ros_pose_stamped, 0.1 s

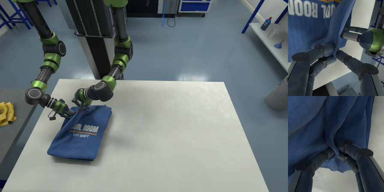R 410 -76 882, 0 21 -98, 0 -98 -21, 0, tips 0 -10 146, 12 5 147, -12 5 148. L 390 20 997, 0 -50 -87, 0 -87 50, 0, tips 0 8 144, 12 -11 145, -12 -6 146. Base. Camera 766 426 1677, -58 -6 -81, -11 99 0
right_pose: {position: {x: 0.4100, y: -0.0764, z: 0.8816}, orientation: {x: -0.994, y: 0.001, z: 0.000, w: 0.106}}
right_gripper: {position: 0.0000}
right_thumb: {thumb_x: 0.0000, thumb_y: -0.0096, thumb_z: 0.1460}
right_index: {index_x: 0.0115, index_y: 0.0051, index_z: 0.1475}
right_middle: {middle_x: -0.0115, middle_y: 0.0045, middle_z: 0.1476}
left_pose: {position: {x: 0.3900, y: 0.0204, z: 0.9968}, orientation: {x: 0.966, y: 0.001, z: -0.001, w: 0.257}}
left_gripper: {position: 0.0000}
left_thumb: {thumb_x: 0.0000, thumb_y: 0.0080, thumb_z: 0.1436}
left_index: {index_x: 0.0115, index_y: -0.0111, index_z: 0.1451}
left_middle: {middle_x: -0.0115, middle_y: -0.0060, middle_z: 0.1458}
base: {forward: 0.0000, left: 0.0000, turn_left: 0.000}

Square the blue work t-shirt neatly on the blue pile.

right_pose: {position: {x: 0.4110, y: -0.0767, z: 0.8749}, orientation: {x: -0.996, y: 0.000, z: -0.002, w: 0.092}}
right_thumb: {thumb_x: 0.0000, thumb_y: 0.0083, thumb_z: 0.1374}
right_index: {index_x: 0.0115, index_y: -0.0094, index_z: 0.1406}
right_middle: {middle_x: -0.0115, middle_y: -0.0099, middle_z: 0.1401}
left_pose: {position: {x: 0.3900, y: 0.0204, z: 0.9968}, orientation: {x: 0.967, y: 0.001, z: -0.001, w: 0.256}}
left_thumb: {thumb_x: 0.0000, thumb_y: -0.0040, thumb_z: 0.1381}
left_index: {index_x: 0.0115, index_y: -0.0030, index_z: 0.1418}
left_middle: {middle_x: -0.0115, middle_y: 0.0049, middle_z: 0.1411}
base: {forward: 0.0001, left: 0.0000, turn_left: 0.000}
